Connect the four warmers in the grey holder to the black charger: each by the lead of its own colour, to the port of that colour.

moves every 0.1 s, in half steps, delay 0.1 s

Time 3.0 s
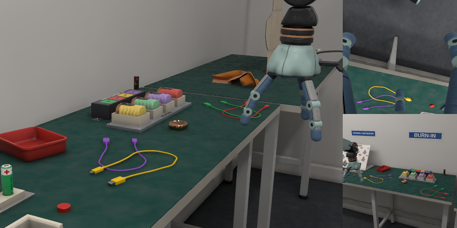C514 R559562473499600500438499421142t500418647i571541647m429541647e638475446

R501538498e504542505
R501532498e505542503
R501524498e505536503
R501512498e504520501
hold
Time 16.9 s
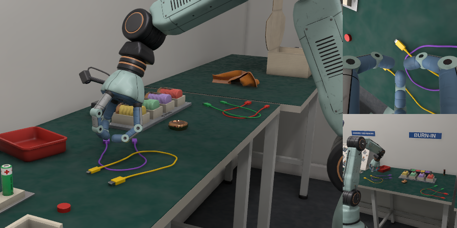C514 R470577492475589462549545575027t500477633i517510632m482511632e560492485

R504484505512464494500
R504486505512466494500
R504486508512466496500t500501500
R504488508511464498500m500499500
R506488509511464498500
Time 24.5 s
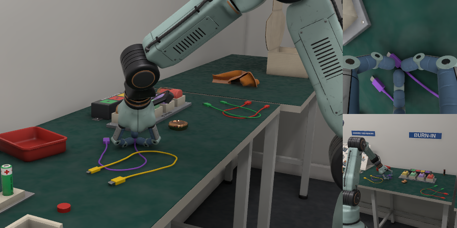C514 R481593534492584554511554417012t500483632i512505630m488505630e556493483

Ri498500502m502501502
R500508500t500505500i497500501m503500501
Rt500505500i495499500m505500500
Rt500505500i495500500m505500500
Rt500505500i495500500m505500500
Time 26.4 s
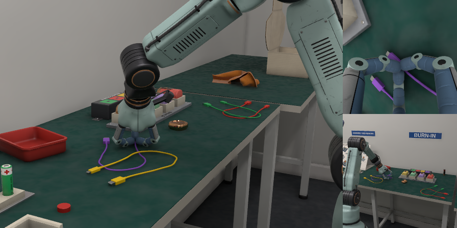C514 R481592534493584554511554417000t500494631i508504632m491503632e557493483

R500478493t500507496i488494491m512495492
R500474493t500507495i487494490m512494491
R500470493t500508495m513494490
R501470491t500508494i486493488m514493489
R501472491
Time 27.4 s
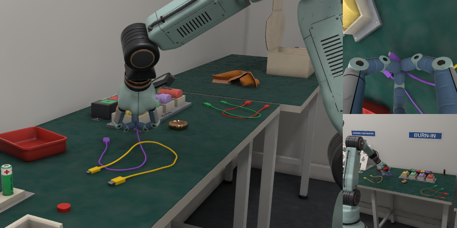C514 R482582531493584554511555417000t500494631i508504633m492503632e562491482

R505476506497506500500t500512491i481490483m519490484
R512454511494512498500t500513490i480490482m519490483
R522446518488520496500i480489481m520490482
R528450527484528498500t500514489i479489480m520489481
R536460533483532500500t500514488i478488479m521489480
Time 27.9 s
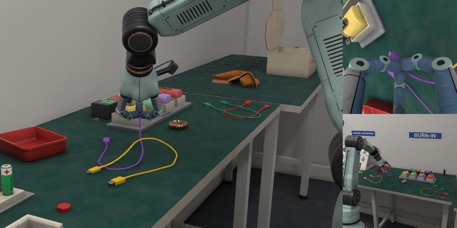C514 R485573534499587549502549413000t500495632i508504633m492503633e565490482

R539472535483532500500
R541482536483534500500t500515487i477488477m522488478
R539492535483534500500
R537498534482532502500t500516486i476487476m523488477
R535500534483532503500t500517486i476487475m524487476
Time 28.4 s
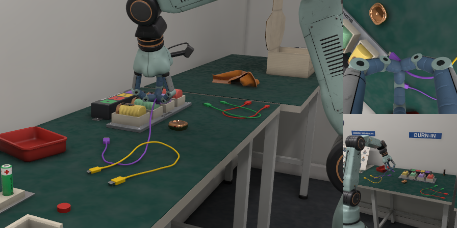C514 R496567543511594532474533409000t500495632i508504633m492503633e564490484

R535502534483534503500
R532502535482534504500t500517485i475486473m525487474
R528500537483532507500t500518484i474486472m525486473
R525500537484532508500
R521498537487532508500t500519483i473485470m526486471
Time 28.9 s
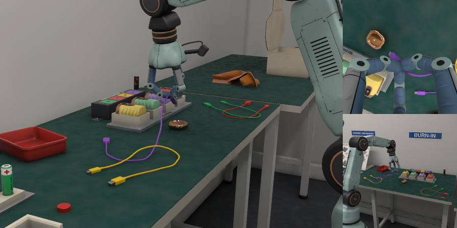C514 R504567552512599511445516418000t500495632i508504633m492504633e562492490

R515498538486532510500
R512496538486532510500t500520482i472485469m527485470
R508496540487532511500
R504496540488534514500
R502496538488534514500
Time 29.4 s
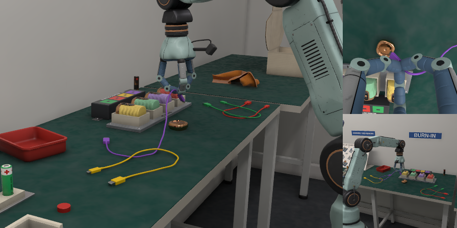C514 R508567562504600496422500437000t500495632i508504634m492504633e560496499

R498494538490532515500
R495492538490532515500
R495494538491532516500
R493494537491532516500
R492492536493534517500
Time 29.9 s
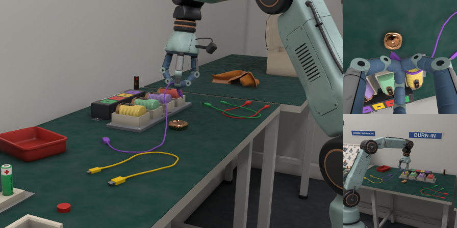C514 R506565572487598487408483464000t500495632i508504634m492504633e559499507

R489492539495534518500
R489494539495532518500
R489492539496532517500
R489492539497532518500
R489492539499532519500
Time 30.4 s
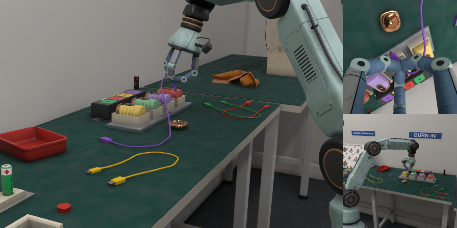C514 R503562582468594489406467495000t500495632i508504634m492504633e561501512

R490492542499532519500
R488492545502532518500
R488492548502534518500
R487490550502534518500
R484494554504532518500
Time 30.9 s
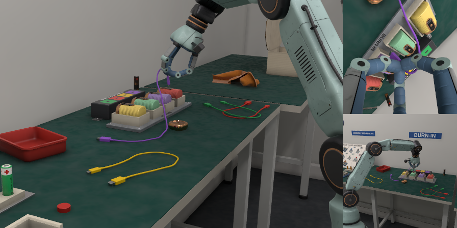C514 R499560595450587501416451523000t500495632i508504634m492504633e563502514

R483498559506530516500
R484508560504526515500
R486520554505520511500
R489530539504512508500
R492532521
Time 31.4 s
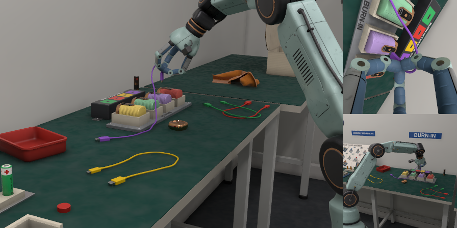C514 R495562611442579517430440540000t500495632i508504634m492504633e562506520

R497522508
R499508502
hold
hold
R500506500500506497500
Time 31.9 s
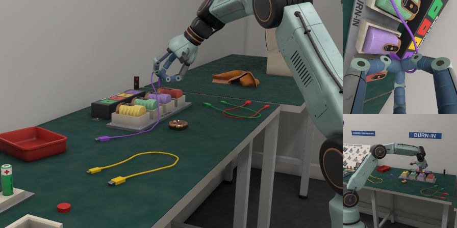C514 R494566612441579518431439540000t500495632i508504634m492504633e561507521

R498510499498510496500
R497512498497508498500
R498512499497504498500
R500510500
R500508500
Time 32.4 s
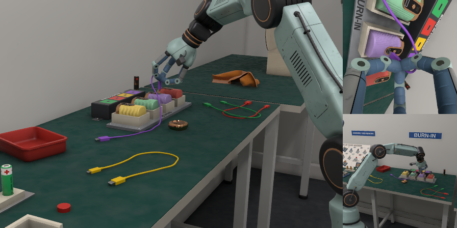C514 R494569612444580519432442545000t500495632i508504634m492504633e560507520

R500508500
R500508500
R500506500
R500506500
R500506500
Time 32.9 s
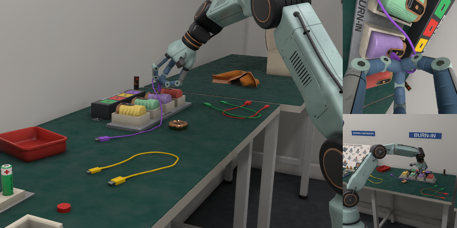C514 R494570612444580519432442545000t500495632i508504634m492504633e560507520

hold
hold
R499510502
R500514500
R500518500
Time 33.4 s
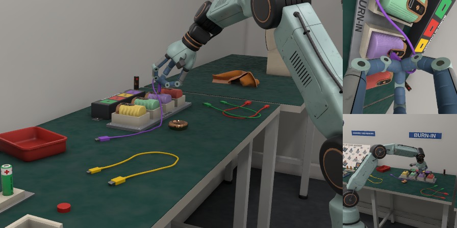C514 R494571612443580519432441545000t500496632i508504634m492504633e560507520

R499520502
R497522500
R500524500
R499524502
hold
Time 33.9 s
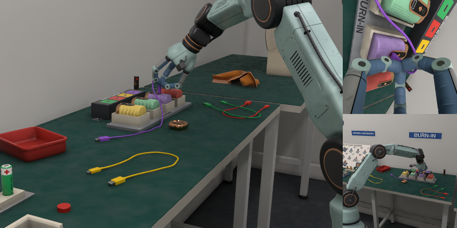C514 R494572612443580520433441544000t500496632i508505634m492505633e560507520

R497514500
R497506500
R499504502
R499502502
Ri471484467m528484468
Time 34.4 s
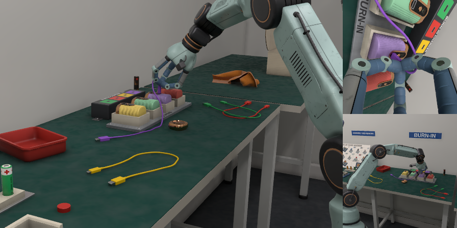C514 R494572612444580519432442545000t500496632i508505634m492504633e560507521

hold
hold
hold
hold
hold
hold
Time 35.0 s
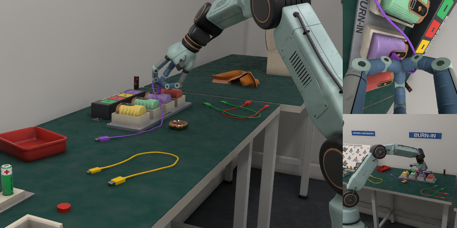C514 R494572612444580519432442545000t500496632i508505634m492504633e560507521

hold
hold
Rt500518482i473484469m526485470
R500502500t500509490i482490482m517490483
Rt500494498i498499494m501499495
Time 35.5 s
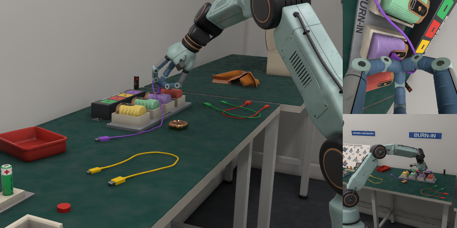C514 R494571612444580519432442545000t500496632i508504634m492504633e560507521

R500500500t500487501i507504498m493504499
R506492499t500487502i508506500m491506500
R512478496t500491502i508506502m491506502
R517468493t500497500i504503501m496503501
R520460492i501501500
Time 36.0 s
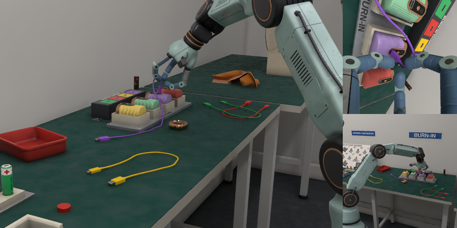C514 R496568611444580519432442545021t500482633i516509633m484509633e561505519

R523456495i499500500m501500500
R522458493
R512474496
hold
R500500500
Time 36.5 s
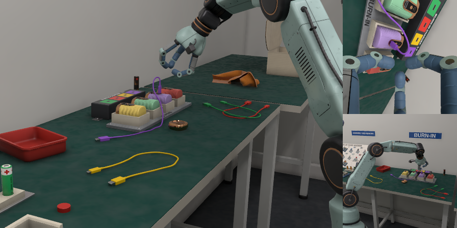C514 R500559610444580519432442545020t500482633i515509633m484509633e564503516

hold
R500498497499502502500t500494500i506503500m495503500
R492490487493506503500
R484484471486512502500
R476486458480518501500t500498500
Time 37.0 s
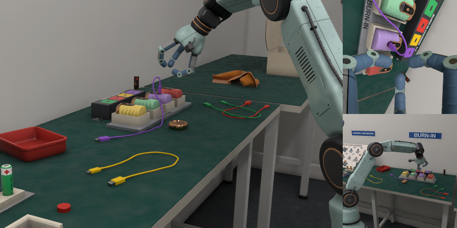C514 R499558607443581518435443551030t500477633i520512633m480512633e564502515

R471496450476522503500
R471502450476524503500m499500500
R473502452473526503500
R475504455472526502500
R477504459473524500500
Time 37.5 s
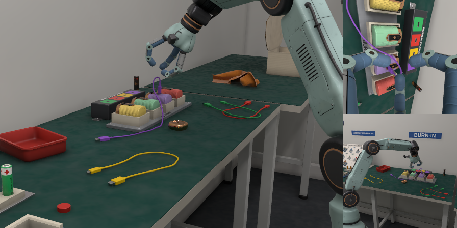C514 R491558594445583511451457576032t500476633i521512633m479512633e562499509

R478504462474524502500
R478504462474526502500
R478504462474526499500
R479502463474526499500
R478502465474526499500
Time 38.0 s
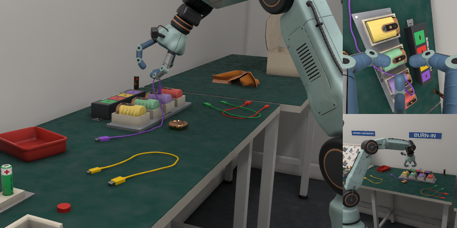C514 R485559583447585504472478594032t500476633i521512633m479512633e561498506

R480504466474526499500
R479504468474524499500
R480502466474526499500
R480502466475526497500
R480502469475526497500
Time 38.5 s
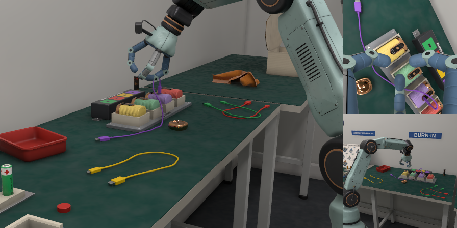C514 R480559574448585496496503600032t500476633i521512633m479512633e559498504

R480504469475526497500
R479504468476526495500
R479502468475526494500
R480504469475526494500
R481506467475526494500
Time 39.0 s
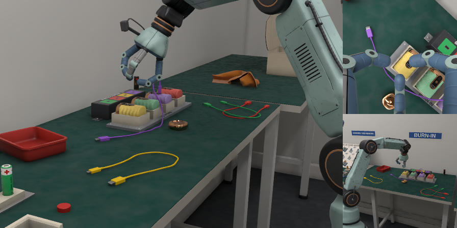C514 R474560565450586488521525594032t500476633i521512633m479512633e557499503

R480508466476526495500
R479510468477526494500
R479512468476524493500
R479518468476526493500
R480524469476526493500
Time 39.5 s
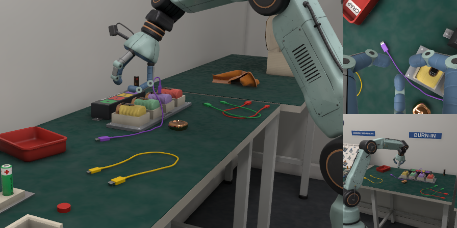C514 R469564556452585481545543578032t500476633i521512633m479512633e555499502

R482528470477526491500
R481534472475526490500
R481542475477526491500
R485550477477524491500
R488556479481520492500
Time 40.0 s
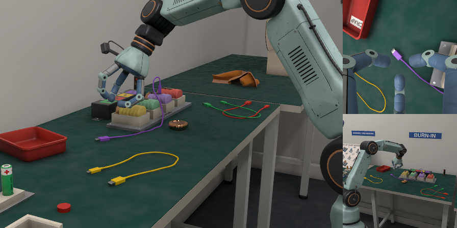C514 R464574548454584473566553553032t500476633i521512633m479512633e551502504

R490562483487516494500
R492556484492508497500
R494544488
R496526495
hold
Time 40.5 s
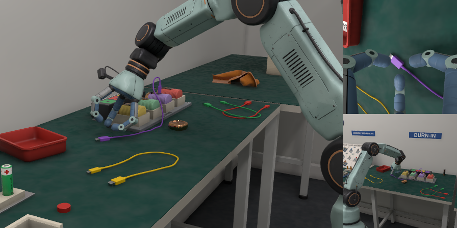C514 R462587544454584470571555545032t500476633i521512633m479512633e548505505

R500500500
hold
R501500498t500505500i496497500m504498500
R503504495
R504510491t500505500i496497500m504498500
R506514487500498500500t500503500i496498500m504498500
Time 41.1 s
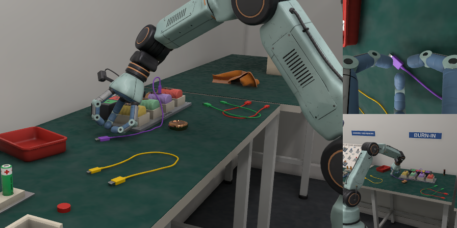C514 R462588543454584471571555545024t500481633i517510633m482510633e548504505

R506516487t500504498i493496496m507496496
R504516491500498500500t500501500i498499500m502499500
R503518492500498500500t500506496i491495494m509495494
R501518496t500499501i502501502m498501502
R501516498t500499501
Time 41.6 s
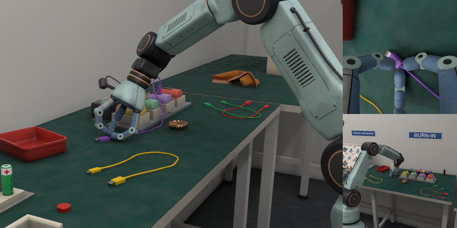C514 R463593541454584470570555546009t500486630i510506629m490506629e548504504

Ri505503503
Ri505504503m495504504
R498508499i505505503m494505504
Ri505506503
Ri505506504m493506504
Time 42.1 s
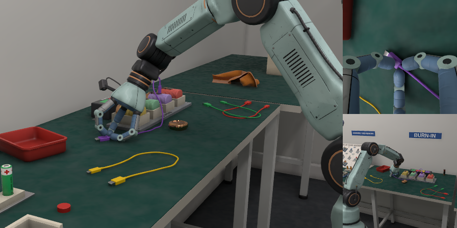C514 R463593541455584470570554547014t500483632i513506631m488506631e548504504

Ri506506504m493506504
R500510500i506506504m494506504
Ri506507504m494506504
Rm494506504
R500510500t500505500i498501502m502501502
Ri497499501m503500501
R500508500i496499501m504499501
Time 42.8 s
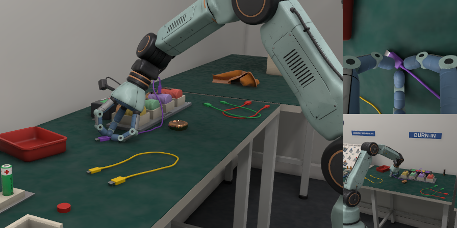C514 R463592541455584471570554547015t500485632i514507632m486507632e548504504

Rt500504500i495499500m505499500
Rt500504500i495499500m505499500
R498508499t500504500i495499500m505499500
Rt500501499i496500498m504500498
R498510499t500503498i494499496m506499496
R498508499
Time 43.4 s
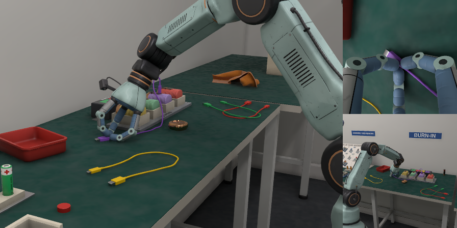C514 R464593541454584470570554546006t500490632i511504633m489504633e548504504

R498504499t500502499
R500500500
R502492501t500502499i495499498m504499498
R503484502i495498497m505498497
R505478503t500503499i495498497m505498497
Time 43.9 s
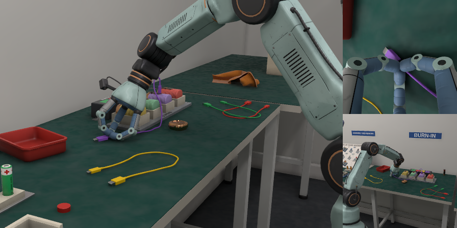C514 R464591541454584470570554546001t500492631i508504631m492504631e549504504

R507476505i494497497m505497497
R507474505t500503501i497499501m503499501
R507472505t500503501
R508468506t500503501i497498501m504498501
R505472506t500506496i491495493m509495494
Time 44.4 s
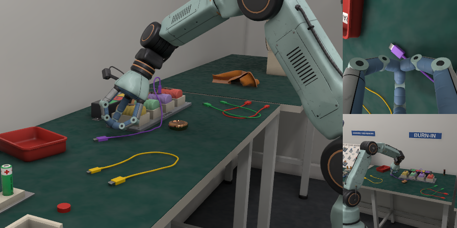C514 R466584542454584470570555546000t500493633i507504634m493504634e551502503

R503486502t500506495
Rt500503497i495497496m504497496
Rt500503498
R500500500i495498497m504498497
Rt500503498
hold
Ri496498497m504498497
Rt500502498
Ri496499497
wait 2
R494508498t500499499i499501498m501500498
R489518495500498500500t500493500i505504499m495503499
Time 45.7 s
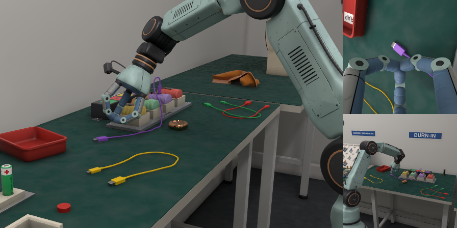C514 R466582543454584470570555546000t500493633i507504633m493504633e551501503

R487522494t500489500i509506499m492505499
R489522495500498500500i508505500
R489524495500498500500
R489524495500498500500
R491524496500498500500
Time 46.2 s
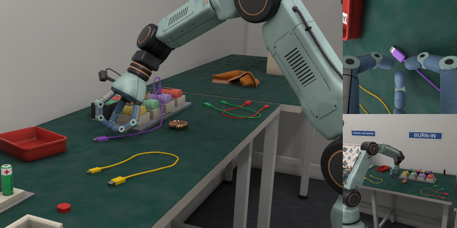C514 R463588541455584469569554548019t500482632i515509632m486509632e548504504

R495524497
R497522498t500501500i499499500
R498516499
R498512499
Rm500501501
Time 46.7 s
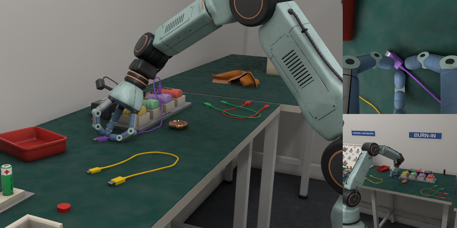C514 R462592541455584469569554548018t500483632i515508632m485507631e547505505

Ri500501501
Rm500502502
Rt500505500i496499501m504499501
hold
Rt500505500m504499500
Rt500504500i495499500m505499500
Rt500504500i495499500m505499500
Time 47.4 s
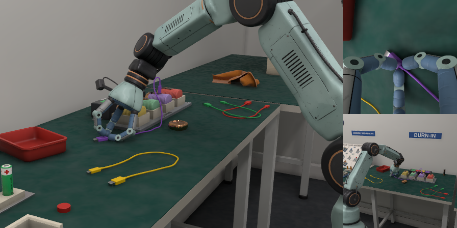C514 R462593541456584469569554548010t500488632i512505632m488505632e547505505

Rt500504500i495499500
Rt500503498i495499497m505499497
hold
hold
Rm505499497
hold
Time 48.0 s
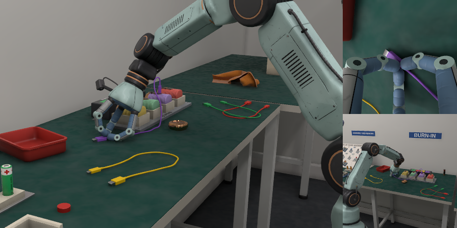C514 R462593541455584469569554548003t500492631i509503631m491503631e547505505

Rt500502499i495499498m505499498
Ri495499497
Rt500502499i494499497m506499497
R498508499t500503498i493498496m507498496
hold
